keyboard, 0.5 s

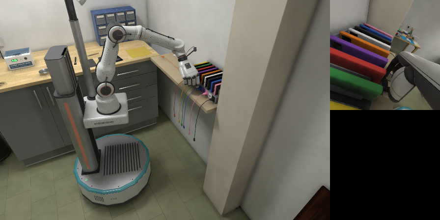R 196 802 1290, 20 98 5, 34 -3 -94, 1, tips 22 50 155, 26 81 158, 9 64 89, -14 61 80, -31 60 72. Base. Camera 1728, -1 61 79, 100 1 0

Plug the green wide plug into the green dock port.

> f1 s2 e1 x1 thumb 2 0 1
